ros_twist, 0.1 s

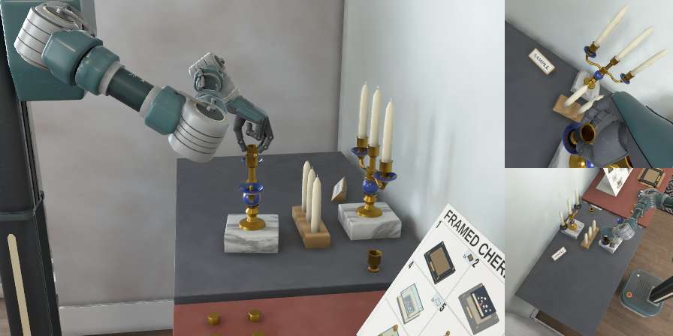R 481 59 218, 0 -1 -100, 99 -12 0, 24, tips 15 26 124, 24 65 125, 7 66 125, -10 41 57, -22 41 52. Base. Camera 341 -1331 671, 9 93 -34, 99 -10 -1

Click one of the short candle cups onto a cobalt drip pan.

twist: {linear: {x: 0.000, y: 0.000, z: 0.000}, angular: {x: 0.00, y: 0.00, z: 0.00}}
gripper: {position: 0.025}
thumb: {thumb_x: 0.000, thumb_y: -0.036, thumb_z: 0.005}
index: {index_x: 0.004, index_y: 0.019, index_z: 0.004}
middle: {middle_x: 0.000, middle_y: 0.019, middle_z: 0.006}
ring: {ring_x: 0.000, ring_y: 0.000, ring_z: 0.011}
little: {little_x: -0.004, little_y: 0.002, little_z: 0.010}
cmd_vel: {linear: {x: 0.000, y: 0.000}, angular: {z: 0.00}}
